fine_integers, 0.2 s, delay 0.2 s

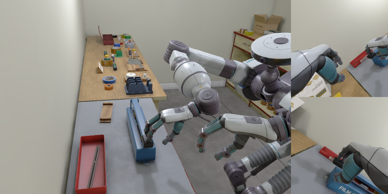R 751 162 132, 47 -4 -88, 89 2 47, 56, tips 21 21 153, 34 97 155, 9 97 154. L 662 422 271, 49 -16 -86, -81 27 -51, 37, tips 22 -29 154, 34 -87 155, 9 -86 155. Base. Camera 967 920 708, -18 -88 -45, -98 19 3
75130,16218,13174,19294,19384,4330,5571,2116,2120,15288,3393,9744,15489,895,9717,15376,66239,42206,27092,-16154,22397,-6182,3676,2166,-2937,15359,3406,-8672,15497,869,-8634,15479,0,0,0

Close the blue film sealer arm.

74433,15868,17732,19442,19540,4157,5912,2117,1720,15288,3382,9707,15478,889,9735,15472,66534,42258,26918,-16174,22416,-6168,3681,2152,-2942,15362,3389,-8697,15495,872,-8628,15482,39,1,-3
